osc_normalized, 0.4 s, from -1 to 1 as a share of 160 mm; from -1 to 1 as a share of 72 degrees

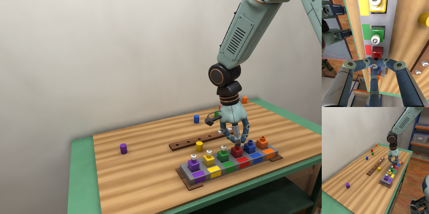R 374 -26 954, -14 -19 -97, 87 -49 -3, 10, tips 0 -13 146, 8 7 144, -16 5 147. Base. Camera -115 401 1376, 87 -27 -42, -33 -94 -6

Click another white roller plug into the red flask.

[-0.004, -0.009, 0.035, 0.000, 0.000, 0.000, 1.00, 0.000, -0.014, 0.008, 0.015, 0.010, 0.010, -0.019, 0.012, 0.013, 0.000, 0.000, 0.000]
